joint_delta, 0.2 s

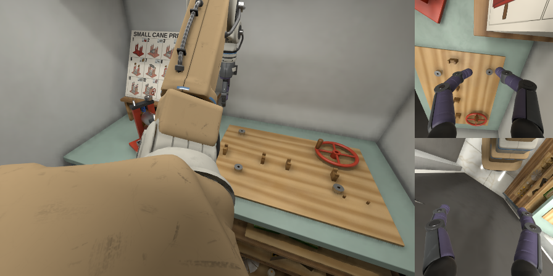R joints 161 17 -127 96 -77 61 65, 347 -216 298, 0 0 -100, 0 100 0, 126, tips 0 -74 146, 0 74 147. L joints -22 137 -61 63 11 69 10, 229 736 174, -1 -1 -100, 36 93 -1, 43, tips 0 30 146, 0 -30 147. Torso joints 395. Base. Head 80 36. Camera 46 88 479, 14 79 -59, 99 -17 0

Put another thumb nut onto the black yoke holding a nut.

R500500500500500500499500 L444484600492419466640499t500500500i500500500 B500500500
